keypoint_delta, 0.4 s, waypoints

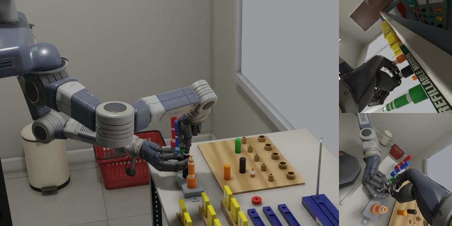R 22 782 1499, 0 100 -1, -26 1 97, 6, tips 15 38 124, 24 59 125, 6 60 125, -10 40 61, -21 40 55. L 17 834 1501, 100 6 8, -8 0 100, 12, tips 16 -32 124, 24 -59 125, 7 -60 125, -10 -43 56, -22 -41 51. Base. Camera 905, -2 41 91, 100 4 0

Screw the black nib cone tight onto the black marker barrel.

R499499500485500507515501492t502517493i498493497m500490495r500501496l500501497 L499500500502500488500500512t502480493i498511496m499509496r500500500l500500500 B500500500
